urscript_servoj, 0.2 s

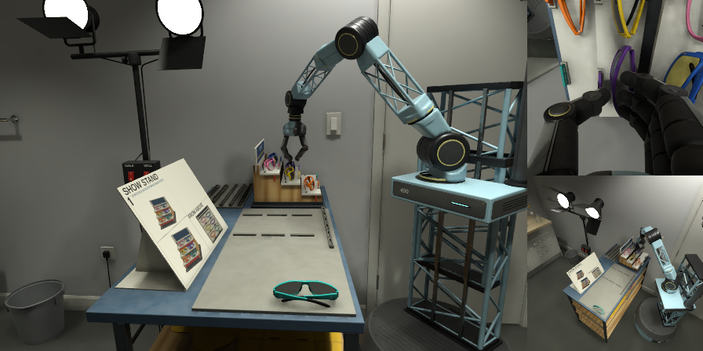R joints 33 35 -53 102 34 58 -62, 276 -623 184, 3 -4 -100, 81 -59 5, 10, tips 0 -19 175, 30 16 178, 0 14 177, -30 16 179. Torso joints 443. Base. Camera 1189 709 452, -47 -85 -22, -87 49 -3
servoj([0.5719, 0.6035, -0.9249, 1.7719, 0.5958, 1.0103, -1.0896])
rq_move(238)
set_thumb([0.000, -0.019, 0.175])
set_index([0.030, 0.016, 0.178])
set_middle([0.000, 0.014, 0.177])
set_ring([-0.030, 0.016, 0.179])
set_torso([0.443])
set_base([0.000, 0.000, 0.0000])

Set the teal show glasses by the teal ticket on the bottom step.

servoj([0.5237, 0.5562, -0.9439, 1.7845, 0.5541, 1.0284, -1.0680])
set_middle([0.000, 0.016, 0.178])
set_ring([-0.030, 0.016, 0.178])
set_base([0.000, 0.000, -0.0004])
